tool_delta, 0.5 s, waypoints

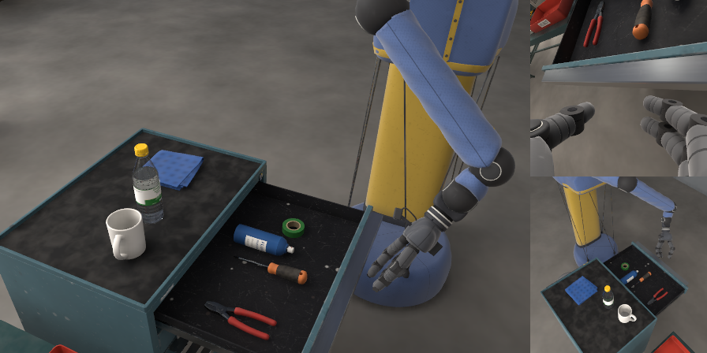R 284 847 781, -64 71 -30, 21 54 82, 62, tips 0 -43 177, 15 41 178, -15 41 178. Camera 922, 1 58 81, 100 -2 0

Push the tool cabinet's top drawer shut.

R535506517500500500538t500481500i500519500m500519500
